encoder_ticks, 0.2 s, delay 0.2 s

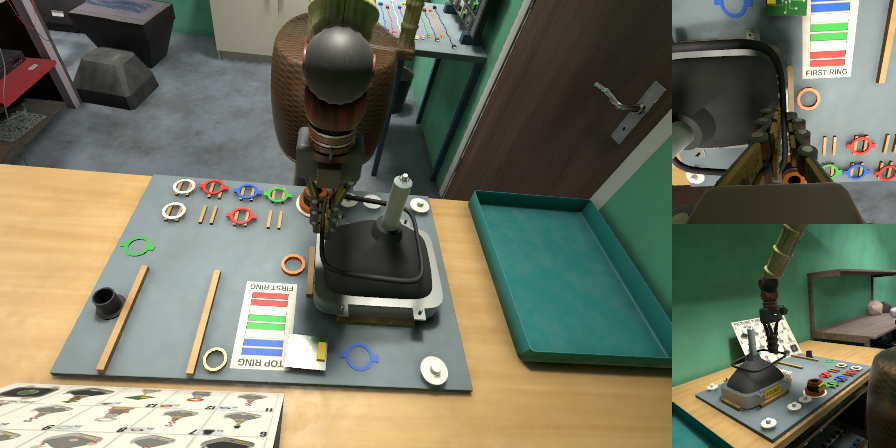R joints -6 25 27 86 1 43 -2, 636 65 936, -1 1 -100, 12 -99 -1, 7. Torso joints 252. Base. Camera 1040 96 1400, -66 -1 -75, -13 99 10
1981,2328,2357,3022,2056,2534,2029,7,252,0,0,2048

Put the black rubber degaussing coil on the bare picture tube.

1979,2358,2376,3015,2056,2490,2029,6,252,0,0,2048
